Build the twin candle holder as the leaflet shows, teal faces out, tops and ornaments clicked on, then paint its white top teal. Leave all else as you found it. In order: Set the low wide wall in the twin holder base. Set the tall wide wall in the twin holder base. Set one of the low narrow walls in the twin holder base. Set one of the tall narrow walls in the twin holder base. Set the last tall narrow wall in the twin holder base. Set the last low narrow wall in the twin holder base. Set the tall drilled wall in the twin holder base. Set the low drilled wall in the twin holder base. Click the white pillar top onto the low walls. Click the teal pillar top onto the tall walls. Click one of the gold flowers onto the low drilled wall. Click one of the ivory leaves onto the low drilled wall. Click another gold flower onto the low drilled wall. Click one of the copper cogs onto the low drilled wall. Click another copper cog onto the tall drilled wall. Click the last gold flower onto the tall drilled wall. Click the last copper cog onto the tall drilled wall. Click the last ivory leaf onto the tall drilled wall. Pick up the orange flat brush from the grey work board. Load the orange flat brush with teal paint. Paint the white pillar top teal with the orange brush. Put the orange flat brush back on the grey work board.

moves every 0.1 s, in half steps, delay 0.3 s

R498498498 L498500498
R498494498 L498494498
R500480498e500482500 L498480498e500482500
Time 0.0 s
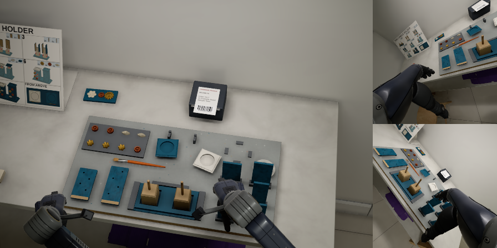C554 R517850429500600500480500598096t515488623i521606624m504606625r487607622l472604602e577844371 L408853422500600500520500402096t515512623i521394624m504394625r487393622l472396602e462847364

R500464496e500464498 L498464496e500464500
R498452496e500454502 L500452496e500454502
R498446496e499452508 L500448496e498454506
R498452498e498456504 L498454498e498456504
R498458498e500460500 L498460498e500458500
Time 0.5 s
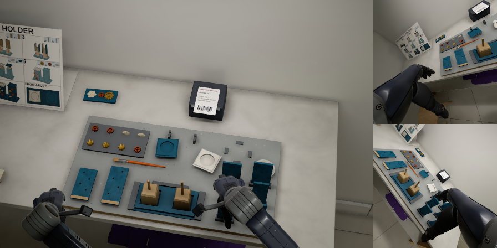C554 R517845429500600500480500598096t515488623i521606624m504606625r487607622l472604602e577840372 L408847422500600500520500402096t515512623i521394624m504394625r487393622l472396602e462842365

R498464498e500464496 L498466498e500464496
R500478498e499476492 L498478496e500474494
L500492496
R498498496
hold
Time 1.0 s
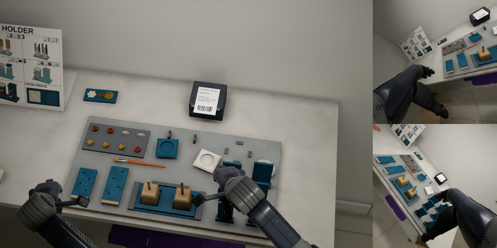C554 R517833429500600500480500598096t515488623i521606624m504606625r487607622l472604602e577828372 L408836422500600500520500402096t515512623i521394624m504394625r487393622l472396602e462830365

hold
hold
hold
Li501500500r500508501l500501501
Li502500500m501500500r500538496l502520507
Li502500500m502500500r502563471l505552498
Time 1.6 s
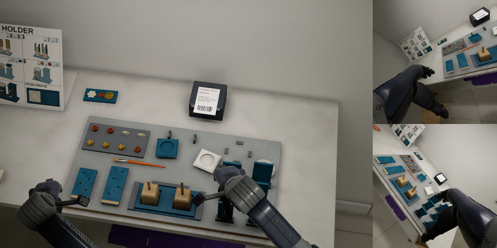C554 R517833429500600500480500598096t515488623i521606624m504606625r487607622l472604602e577827371 L408836422500600500520500402096t515512623i521394624m504394625r487393622l472396602e462829364

Lr502554450l507563471
Lr502527451l505542452
Lr501505473l502513461
Ll500499482
Lr501500498l500499496
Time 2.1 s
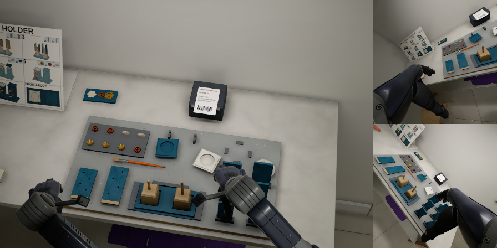C554 R517833429500600500480500598096t515488623i521606624m504606625r487607622l472604602e577827371 L408836422500600500520500402096t515512623i523394624m506394625r489459584l478458589e462829364

Lr500500498l501500498
Ri501500500r500492501l500499501
Ri502500500m501500500r500462496l502480507
Rm502500500r502437471l505448498
Ri502500500m502500500r502446450l507437471 Lr500499500
Rr502473451l505458452
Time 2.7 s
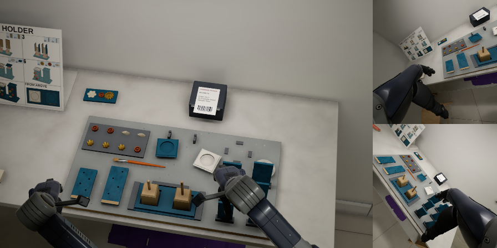C554 R517833429500600500480500598096t515488623i522605624m504606625r487601622l472603603e577827371 L408836422500600500520500402096t515512623i523394624m506394625r490460566l479461560e462829364

Rr501495473l502486464
Rl500501482
Rr500501497l500501496
R488506501t500508501i500489501m500492500r500501498l501501496 L487504493t500492501i501511501m500508500
R473518508t500512501i500485501m500488500 L471514482t500488501i501515501m500512500
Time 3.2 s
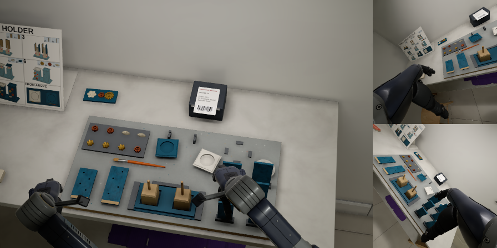C554 R517833429500600500480500598096t515488623i524605624m506606625r490540568l478538564e577827371 L408836422500600500520500402096t515512623i523394624m506394625r490460566l479461560e462829364

R457526517t500512501i500487500m500488500 L456524475t500488501i500513500m500512500
R449532520t500512500i500489500m500488500 L448528472t500488500i500511500m500512500
R445534520t500513500i500488500m500488500 L445528468t500487500i500512500m500512500
R446534522t500513500i500488500m500488500 L445528468t500487500i500513500m500512500
R448534522t500512500i500488500m500488500 L445528468t500488500i500512500m500512500e473510512
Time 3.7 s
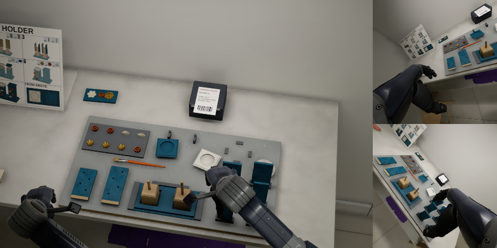C554 R510837432500600500480500598077t515500624i524590625m506594625r490540566l479539559e574828375 L401840418500600500520500402077t515500624i524410625m506406625r490460566l479461560e460831365

R449534520502500500500t500511500i500488500m500488500 L445530468t500489500i500512500m500512500e473508514
R453530518t500510500i500488500m500488500 L452526472t500490500i500511500m500512500
R461524515t500509500i500494500m500489500 L460520477t500491500i500505500m500511500
R475516508t500508500i500496500m500495500e487498513 L475514484t500492500i500504500m500505500
R488506501t500503500m500496500 L489506491t500497500m500504500
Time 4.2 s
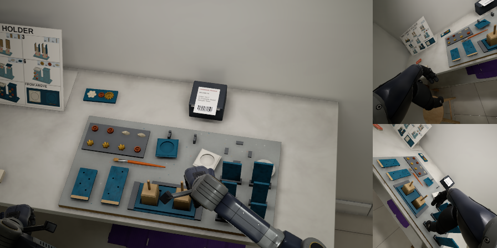C554 R496847438500600500480500598040t515519624i524571626m506575625r490540566l479539559e566831382 L387848410500600500520500402039t515481624i524429625m506425625r490460566l479461560e452835368

Ri500499500m500499500 Li500501500m500501500
R502498498t501508498i499495499m500494498r500500499l500500499 Lt501491498i499505499m500506498r500500499l500500499
Rt500502500i499500500m500499500r500499500l500499500 Lt500498500i500501500m500501500r500501500l500499500
Rt501508498i499496499m500496499r500500499l500500499 Lt501491498i499504499m500504499r500500499l500500499
Rt499498501i501502500m500502501r500500501l500500501 Lt499503501i500498501m500498501r500500501l500500501
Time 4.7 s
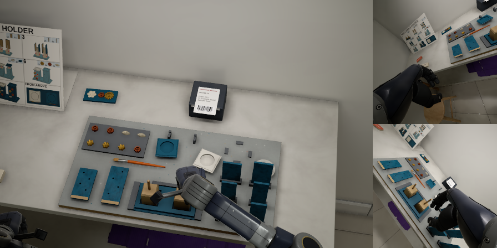C554 R492850440500600500480500598025t515526624i524565626m506566625r490540566l479539559e563831386 L382850408500600500520500402024t515474624i524434625m506434625r490460566l479461560e448836370

R498498496i501502500 Li500498500
L498498496
Rt500498500
hold
L500500498
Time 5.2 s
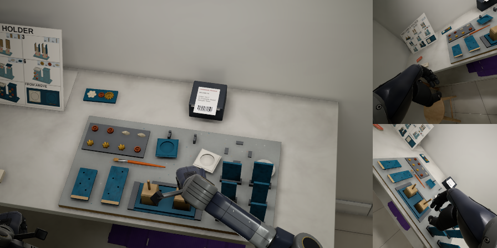C554 R492850440500600500480500598020t515529624i524565625m506565625r490540566l479539560e563832385 L382850408500600500520500402020t515471624i523435625m506435625r490460566l479461560e448836370

hold
B505501495
B515503486
B525506476
R497502506 L497504506500500498500 B534507467
B542508460
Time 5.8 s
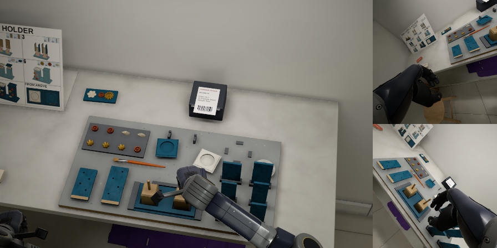C554 R493850440500600500481500598022t515528624i524565625m506565625r490540566l479539560e563832386 L383850409500600500519500402022t515472625i523435625m506435625r490460567l479461560e448836370

B548509455
B551510451
B552510449
B551510450
R501498496 B547509454
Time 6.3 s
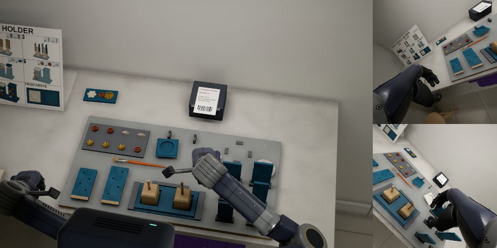C554 R503850458500600500496500600022t515528624i524565625m506565625r490540566l479539560e565831392 L390850443501600500504500400022t515472625i523435625m506435625r490460567l479461560e449836392

B542508459
B536507465
B528506473
B518504483
B508502492
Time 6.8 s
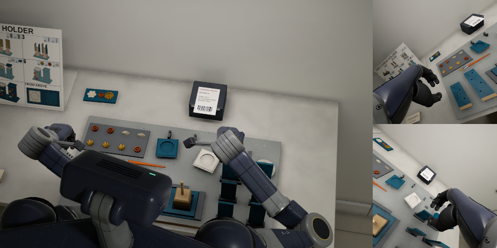C554 R520850475500600500513500599022t515528624i524565625m506565625r490540566l479539560e569832399 L406850480501600500487500401022t515472625i523435625m506435625r490460567l479461560e456836420

hold
hold
hold
hold
hold
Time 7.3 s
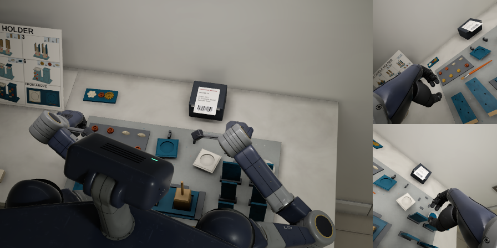C554 R525850478500600500518500598022t515528624i524565625m506565625r490540566l479539560e571832401 L411850488501600500482500402022t515472625i523435625m506435625r490460567l479461560e459836429

hold
hold
hold
E505507
E519529
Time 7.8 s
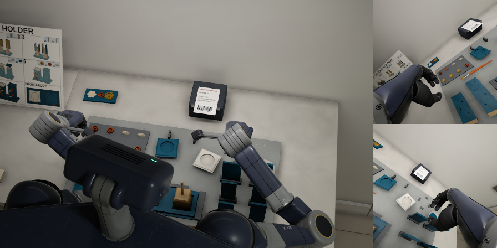C554 R525850479500600500518500598022t515528624i524565625m506565625r490540566l479539560e571832402 L411850489501600500482500402022t515472625i523435625m506435625r490460567l479461560e459836429

E538558
E552580
E553581
E539560
hold
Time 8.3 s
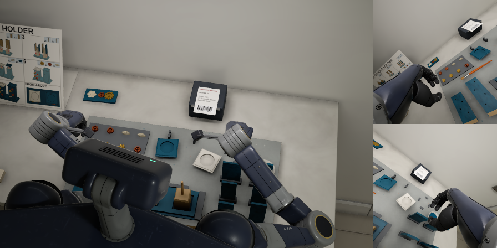C554 R525850478500600500518500598022t515528624i524565625m506565625r490540566l479539560e571832401 L411850488501600500482500402022t515472625i523435625m506435625r490460567l479461560e459836429

hold
hold
hold
hold
hold
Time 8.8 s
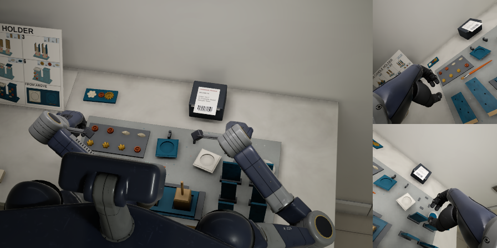C554 R525850478500600500518500598022t515528624i524565625m506565625r490540566l479539560e571832401 L411850488501600500482500402022t515472625i523435625m506435625r490460567l479461560e459836429

hold
Le483520497
Le458548492
L496500499e443558488
Le439554489
Le437550490
L500500498e437544490
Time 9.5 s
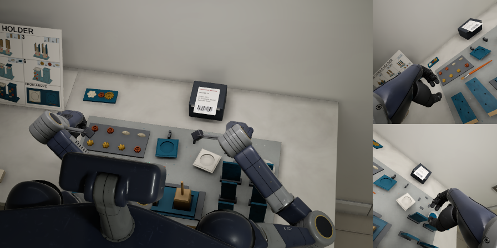C554 R525850478500600500518500598022t515528624i524565625m506565625r490540566l479539560e571832401 L411850488500600500482500402022t515472625i523435625m506435625r490460567l479461560e454841428

Le439536489
Le441530491
Le442526493
Le444522492
Le448518494
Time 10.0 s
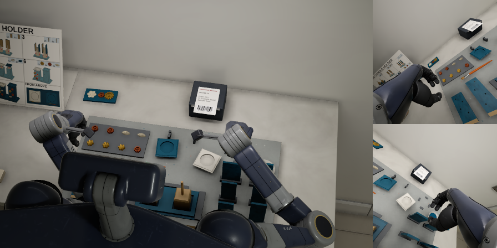C554 R525850478500600500518500598022t515528624i524565625m506565625r490540566l479539560e571831401 L411850489500600500482500402022t515472625i523435625m506435625r490460567l479461560e437854425

Le450514493
Le458510494
hold
hold
hold
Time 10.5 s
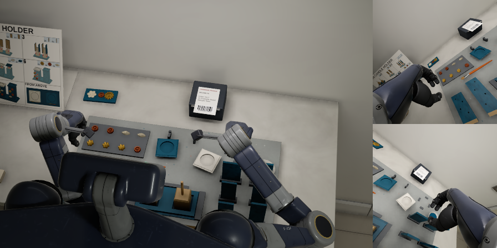C554 R525850478500600500518500598022t515528624i524565625m506565625r490540566l479539560e571832401 L411850489500600500482500402022t515472625i523435625m506435625r490460567l479461560e422860423

hold
L500494500502500500500
L501488504504500499500e491500508
L502482510506500499500e483498509
L501478514508500499500e480496512
L503472516510500498500e476496513
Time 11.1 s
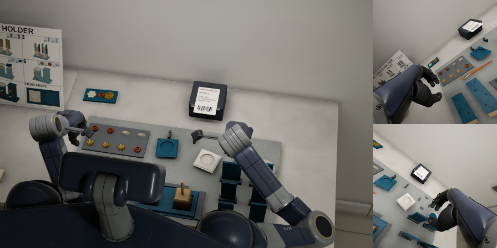C554 R525850478500600500518500598022t515528624i524565625m506565625r490540566l479539560e571831401 L411849489501600501482501402022t515472625i523435625m506435625r490460567l479461560e420860422

L503468518512500500500e470496516
L503466518514500499500e464496515
L505466515512500500500e458494514
L505468513512502500500e452492513
L504472511510502498500e447490510
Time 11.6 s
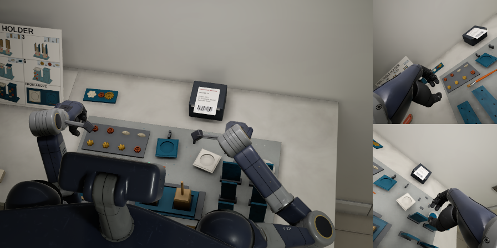C554 R525850478500600500518500598022t515528624i524565625m506565625r490540566l479539560e571831401 L412842494501600510482510402022t515472625i523435625m506435625r490460567l479461560e414859426

L506478509508502499500e445490508
L505486505504502501500e442488503
L504496499e438488497
L501504496498502500500e437488492
L498512490496502501500e439488489
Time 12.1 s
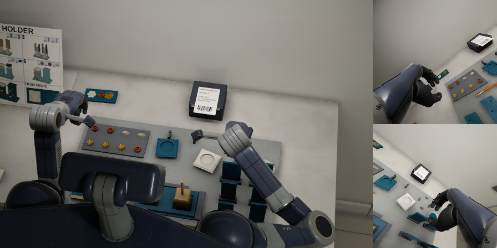C554 R525850478500600500518500598022t515528624i524565625m506565625r490540566l479539560e571832401 L414835498501598518481518404022t515472625i523435625m506435625r490460567l479461560e400857429

L497520486494500501500e440488485
L497528484490500500500e443486480
L495532483488500500500e449486477
L492534479488498500500e455488478
R500500498 L492534477487498498500e461490479
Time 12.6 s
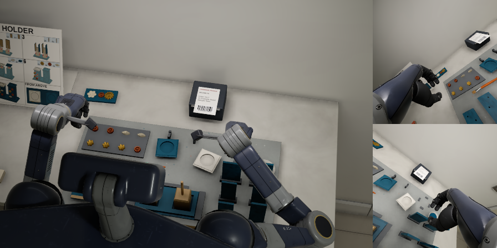C554 R525850478500600500518500598022t515528624i524565625m506565625r490540566l479539560e571832401 L414839496500599515480514403022t515472625i523435625m506435625r490460567l479461560e383854426

L494530479489498498500e468490480
L494526481490498500500e474490482
L495520485492498500500e481492487
L496512489496498499500e486494492
L499506492
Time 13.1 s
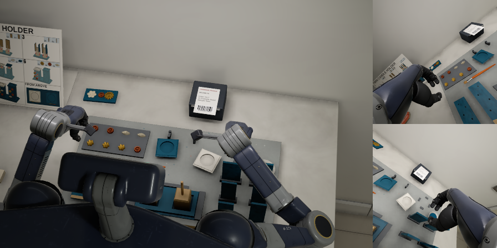C554 R525850478500600500518500598022t515528624i524565625m506565625r490540566l479539560e571832402 L412848491500600503482503402022t515472625i523435625m506435625r490460567l479461560e371851420

L499502496498500500500
hold
hold
hold
L500498498
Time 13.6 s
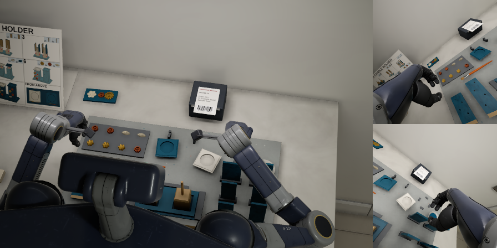C554 R525850478500600500518500598022t515528624i524565625m506565625r490540566l479539560e571832402 L411851489501600499483500401022t515472625i523435625m506435625r490460567l479461560e368850417

hold
L502496498
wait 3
R500502498500500498500
R496516501496500491500
R493540505492500477500
R487562509489500463500e472500548
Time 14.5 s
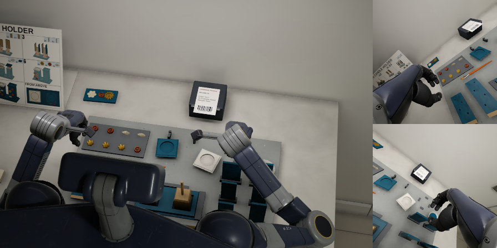C554 R525850478500600500518500598022t515528624i524565625m506565625r490540566l479539560e571832402 L412850489501600499483500402022t515472625i523435625m506435625r490460567l479461560e368849418

R485564509489500453500e462502558
R483552507493500452500e462498556
R489532504499498464500e471498538
R494514501501498482500
hold
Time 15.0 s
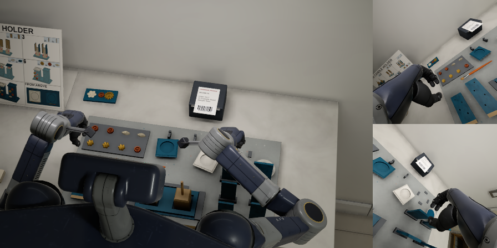C554 R524862480526596493518503598022t515528624i524565625m506565625r490540566l479539560e566831411 L412850489501600499483500402022t515472625i523435625m506435625r490460567l479461560e368849418

hold
hold
L500500498
hold
R499504496
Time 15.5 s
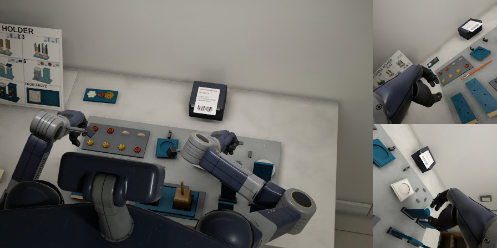C554 R522866481542590492518500598022t515528624i524565625m506565625r490540566l479539560e562831416 L412850489501600500483500402022t515472625i523435625m506435625r490460567l479461560e368849418

R499520496
R500536498
R500538498
R500534498
R500518498
hold
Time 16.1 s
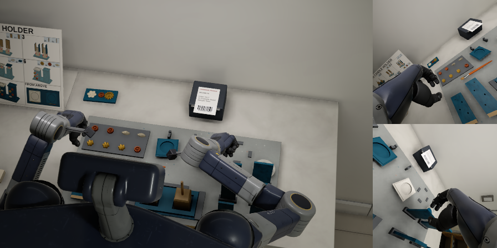C554 R522870481542591492518501598022t515528624i524565625m506565625r490540566l479539560e561833415 L411851489501600499483500402022t515472625i523435625m506435625r490460567l479461560e368849417

R502500498
hold
hold
hold
R500498498
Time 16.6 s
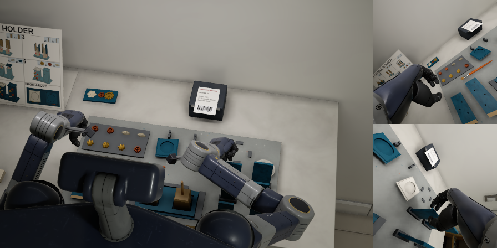C554 R522875481542591492518500598022t515528624i524565625m506565625r490540566l479539560e561835413 L411851489501600499483500402022t515472625i523435625m506435625r490460567l479461560e368849418

Rt500505500i500496500m500495500
hold
Ri500496500m500495500
Rt500504500i500495500m500495500
Rm500495500
Rt500504500i500495500m500495500
Rt500504500i500495500m500495500
